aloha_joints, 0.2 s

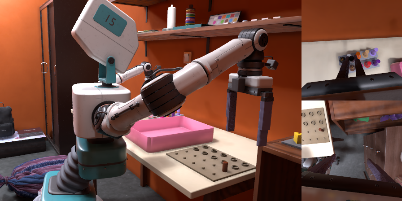R joints 155 64 -129 82 -68 115 -167, 390 -470 246, 0 0 -100, 0 -100 0, 128. L joints 108 75 -86 65 80 -77 9, 552 656 168, 53 19 -82, 35 -94 0, 20. Torso joints 217. Base. Camera -87 -1075 463, 30 94 -17, 95 -30 2
[1.885, 1.311, -1.498, 1.140, 1.389, -1.351, 0.161, 0.15, 2.713, 1.121, -2.258, 1.430, -1.186, 2.005, -2.910, 1.00, 0.217, 0.000, 0.000, 0.000]

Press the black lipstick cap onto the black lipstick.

[1.877, 1.255, -1.534, 0.920, 1.418, -1.278, 0.052, 0.00, 2.712, 1.120, -2.258, 1.430, -1.186, 2.005, -2.910, 1.00, 0.217, 0.000, 0.000, 0.000]
